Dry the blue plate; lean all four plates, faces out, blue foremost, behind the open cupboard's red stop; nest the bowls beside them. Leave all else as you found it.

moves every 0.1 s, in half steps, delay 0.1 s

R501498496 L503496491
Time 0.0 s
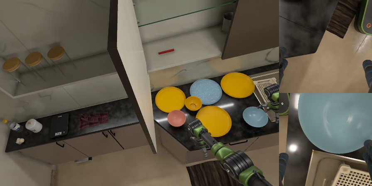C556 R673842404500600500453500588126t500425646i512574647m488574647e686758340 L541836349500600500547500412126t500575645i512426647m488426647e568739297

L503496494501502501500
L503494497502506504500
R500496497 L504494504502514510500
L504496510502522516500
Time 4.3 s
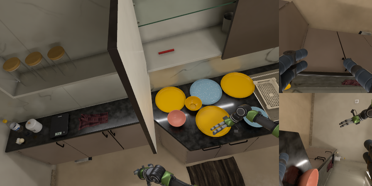C556 R567822367414528457480404478126t500425646i512574647m488574647e664762324 L445826313482591538403491476062t500540645i512461646m488461646e547757256

L504496498
R498496493
R503498497501500501500
hold
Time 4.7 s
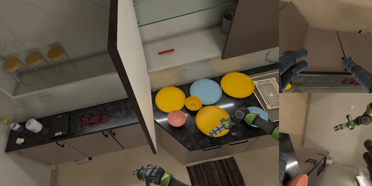C556 R564821364414523455488404474126t500425646i512574647m488574647e663762323 L444826312481590538403490477062t500540645i512461646m488461646e547757256

hold
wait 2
R506496497 L507494498
R508496497 L508494497
hold
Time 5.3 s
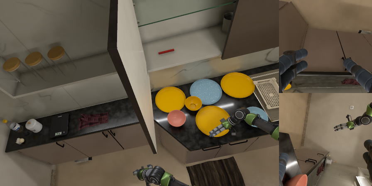C556 R564821364414523455488404474126t500425646i512574647m488574647e664762322 L444826312481590538403490477062t500540645i512461646m488461646e547757256

R506496497
hold
hold
hold
hold
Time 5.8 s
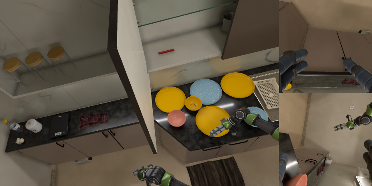C556 R564821364414523455488404474126t500425646i512574647m488574647e664763322 L445825312481590538403490477062t500540645i512461646m488461646e548758255

L503494500
Re497504503 Le497504503
hold
Re500516500 L504496498e501516501
R504496498e500520500 Le501520501
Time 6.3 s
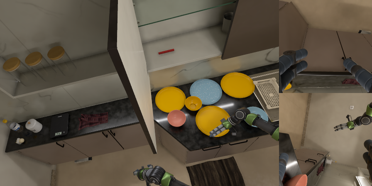C556 R564821364414523455488404474126t500425646i512574647m488574647e664764322 L445825312481590538403490477062t500540645i512461646m488461646e548758255

Re501528499 Le501526501
Re501530499 Le501528501
Re501532499 Le501532501
Re501536499 Le501534501
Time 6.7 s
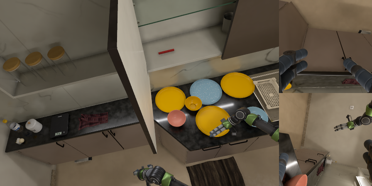C556 R564821364414523455488404474126t500425646i512574647m488574647e665768321 L445825312481590538403490477062t500540645i512461646m488461646e549763255

Re501540499 Le501538501
Re501542499 Le501540501
Re501544499 Le499542501
Re500546500 Le499544501
